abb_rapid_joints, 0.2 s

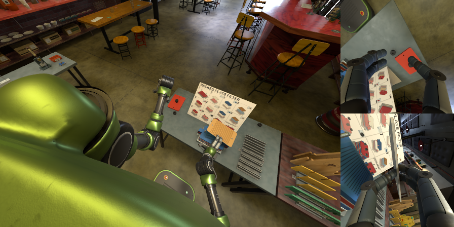R joints -39 -21 108 -45 -47 67, 496 -87 201, 99 -11 10, -11 -12 99, 0, tips 0 -7 144, 12 7 146, -12 7 146. L joints 14 16 103 -22 -86 -149, 573 386 232, 0 0 -100, 64 77 0, 46, tips 0 32 146, 12 -31 147, -12 -31 147. Torso joints 748. Base. Camera 93 38 920, 47 29 -84, 53 -85 0
T_ROB_R: MoveAbsJ [-38.5,-21.4,108.1,-44.8,-47.2,67.4], vmax, fine, tool0;
T_ROB_R: g_MoveTo 0.0;
T_ROB_R: Set_thumb [0.0,-7.1,143.8];
T_ROB_R: Set_index [11.5,7.1,146.0];
T_ROB_R: Set_middle [-11.5,7.0,146.1];
T_ROB_L: MoveAbsJ [13.9,16.5,103.1,-22.3,-85.7,-148.8], vmax, fine, tool0;
T_ROB_L: g_MoveTo 45.8;
T_ROB_L: Set_thumb [0.0,32.2,145.6];
T_ROB_L: Set_index [11.5,-30.7,146.6];
T_ROB_L: Set_middle [-11.5,-30.7,146.6];
Set_torso [747.5];
Set_base [0.0,0.0,0.0];

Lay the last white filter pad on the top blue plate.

T_ROB_R: MoveAbsJ [-39.0,-20.7,100.3,-50.4,-42.9,66.1], vmax, fine, tool0;
T_ROB_R: g_MoveTo 0.4;
T_ROB_R: Set_thumb [0.0,18.9,127.7];
T_ROB_R: Set_index [11.5,-16.8,132.0];
T_ROB_R: Set_middle [-11.5,-16.9,132.1];
T_ROB_L: g_MoveTo 46.0;
T_ROB_L: Set_thumb [0.0,32.5,145.8];
T_ROB_L: Set_index [11.5,-31.1,146.6];
T_ROB_L: Set_middle [-11.5,-31.1,146.6];
Set_base [0.1,0.0,0.0];
